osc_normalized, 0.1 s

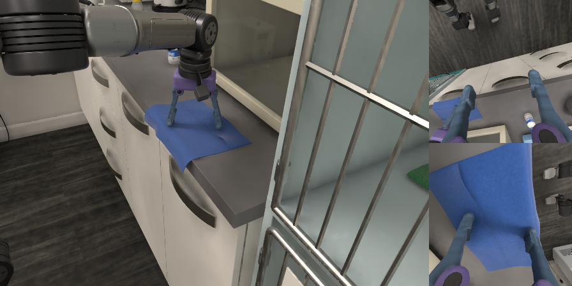R 657 -156 915, 1 0 -100, -84 54 -1, 96. L 438 151 1076, 0 0 -100, 0 100 0, 100. Camera 350 -750 1322, 43 70 -57, 87 -49 5

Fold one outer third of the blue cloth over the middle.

[-0.002, 0.001, 0.000, 0.000, 0.000, 0.000, -0.91, 0.000, 0.000, 0.000, 0.000, 0.000, 0.000, -1.00]
